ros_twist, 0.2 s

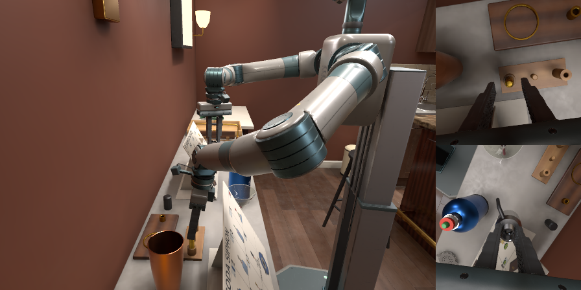R 523 78 298, 1 0 -100, 87 50 1, 24. L 527 382 105, 17 3 -98, 18 -98 0, 48. Base. Camera 320 1069 652, 17 -93 -34, -98 -19 2

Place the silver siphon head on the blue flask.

right_twist: {linear: {x: -0.042, y: -0.037, z: 0.097}, angular: {x: 0.02, y: 0.00, z: 1.55}}
right_gripper: {position: 0.000}
left_twist: {linear: {x: 0.000, y: 0.000, z: 0.000}, angular: {x: 0.00, y: 0.00, z: 0.00}}
left_gripper: {position: 0.048}
cmd_vel: {linear: {x: 0.000, y: 0.000}, angular: {z: 0.00}}
